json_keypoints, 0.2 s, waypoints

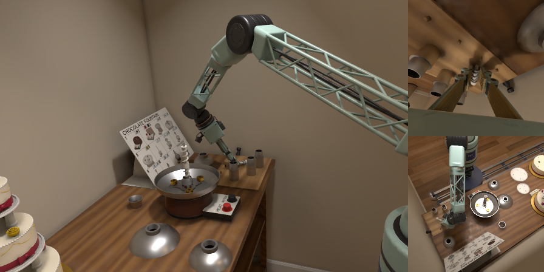R 698 -613 39, -42 -27 -87, 54 -84 0, 22. Camera 286 708 665, 37 -87 -33, -93 -36 -7
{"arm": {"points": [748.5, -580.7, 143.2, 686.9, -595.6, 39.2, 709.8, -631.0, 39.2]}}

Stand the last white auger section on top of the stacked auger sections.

{"arm": {"points": [748.3, -580.1, 147.8, 690.0, -600.0, 43.7, 706.6, -625.5, 43.8]}}
